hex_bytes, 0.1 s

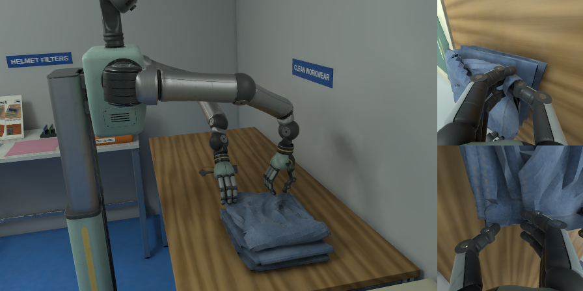R 200 652 1394, -16 99 -3, -95 -17 -25, 35, tips 0 -27 145, 23 26 147, 0 26 147, -23 26 147. L 7 671 1352, 12 81 -58, -17 59 79, 0, tips 0 3 142, 23 1 142, 0 -14 148, -23 -4 145. Base. Camera 1558, -1 32 95, 100 5 0

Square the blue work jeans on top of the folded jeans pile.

8097EB7FE81580080EAF7800800800800800800800800800800800800800800800800800800FFF800800800800800800800800800800800800800800800
